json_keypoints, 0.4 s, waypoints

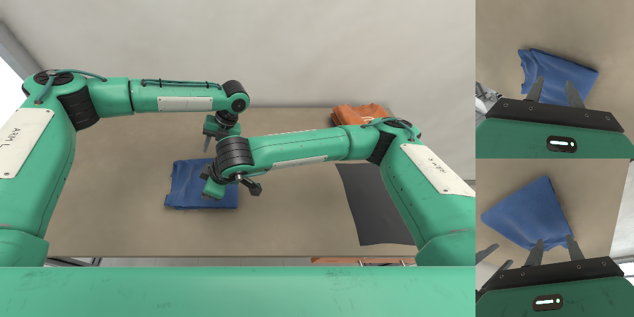R 411 85 903, 16 37 -91, -97 25 -7, 47. L 561 84 901, -13 36 -92, 1 -93 -36, 46. Base. Head 0 52. Camera 131 0 1407, 61 0 -79, 0 -100 0
{"right": {"points": [392.0, 40.0, 1012.2, 443.1, 76.7, 904.7, 378.8, 93.1, 900.3]}, "left": {"points": [577.4, 40.9, 1011.5, 561.6, 53.2, 888.7, 561.0, 114.6, 912.5]}, "base": [0.0, 0.0, 0.000], "head": [-0.001, 0.907]}

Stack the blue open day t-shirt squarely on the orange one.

{"right": {"points": [384.8, -5.9, 1006.8, 438.9, 27.4, 899.7, 386.2, 67.5, 906.1]}, "left": {"points": [579.9, -6.7, 1006.9, 560.7, 17.6, 886.3, 560.4, 76.3, 916.2]}, "base": [0.0, -0.1, 0.000]}
